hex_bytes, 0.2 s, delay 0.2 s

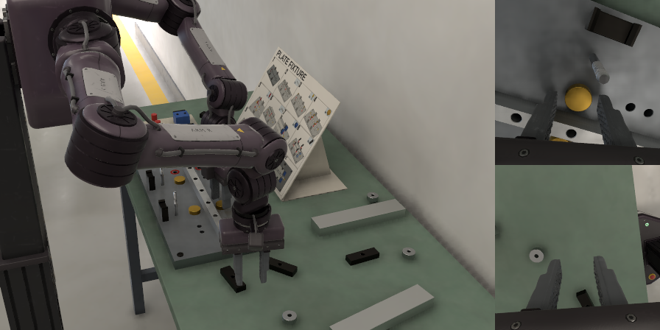R 7 796 954, 0 100 0, -99 0 -16, 34. L -66 914 1395, 1 100 0, 55 0 -83, 42. Base. Camera 963, 0 50 86, 100 0 0

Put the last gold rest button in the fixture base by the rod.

7FC8027FE800800800B1A8155F974B8008008009D7800800800
